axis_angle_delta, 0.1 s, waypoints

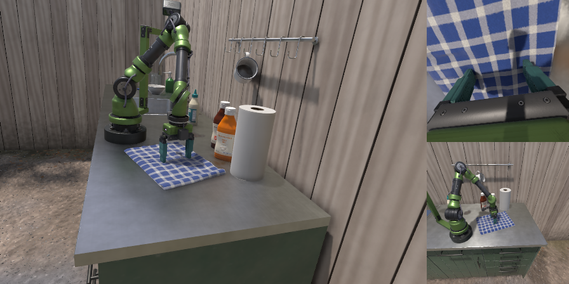R 276 -132 16, 0 0 -100, 64 76 0, 92. Camera 561 -962 385, -17 93 -32, 97 22 11

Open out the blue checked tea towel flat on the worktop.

position: 2.0 3.0 -0.1; rotation: 0.00 0.00 -1.00 16.4; gripper: 9.2
